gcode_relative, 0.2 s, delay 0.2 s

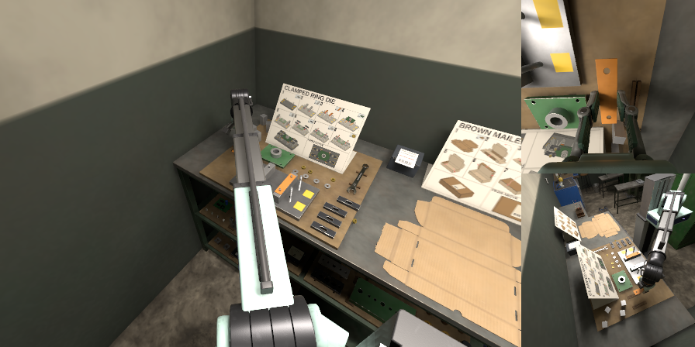R 587 -605 100, 0 0 -100, 100 -1 0, 29. Base. Camera 1 102 792, 41 -59 -70, -83 -56 0

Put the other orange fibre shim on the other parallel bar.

G91 G1 X-40.5 Y22.4 Z13.4 A0.0 B0.0 C0.0 S19.0
